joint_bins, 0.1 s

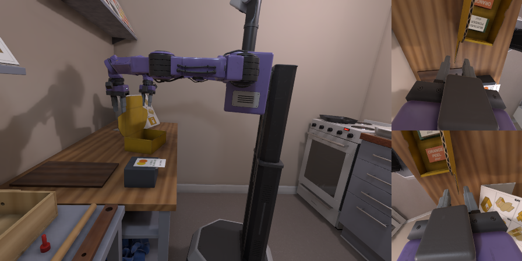R joints 94 28 81 57 -46 -99 -33, 648 -197 234, 0 14 -99, 100 1 0, 34. L joints 88 19 93 53 -54 -104 -22, 646 114 234, 0 -14 -99, -100 -1 0, 32. Torso joints 810. Base. Camera 109 967 377, 16 -96 -23, -98 -18 7

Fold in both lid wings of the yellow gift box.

126 127 127 126 126 131 126 80 126 127 127 126 126 131 125 79 128 128 128 128
